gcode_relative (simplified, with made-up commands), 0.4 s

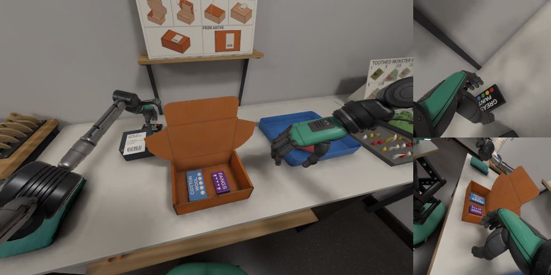R 382 -232 166, -1 0 -100, 16 99 0, 56, tips 15 11 125, 21 82 126, 4 82 126, -12 84 122, -27 85 109. L 717 278 37, 0 0 -100, -100 -2 0, 76, tips 15 -1 125, 21 -92 125, 4 -92 125, -13 -92 122, -27 -93 107. Base. Head 0 35. Camera 156 0 471, 73 0 -69, 0 -100 0

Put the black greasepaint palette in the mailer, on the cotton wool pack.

T1 G91 G1 X0.0 Y0.0 Z0.0 A0.0 B0.0 C0.0 S56.3
T2 G91 G1 X1.0 Y1.6 Z-21.0 A0.0 B0.0 C0.0 S73.2
T2 M100 (thumb) 0.1 1.3 0.0
T2 M100 (index) 0.0 0.2 0.0
T2 M100 (middle) 0.0 0.9 0.0
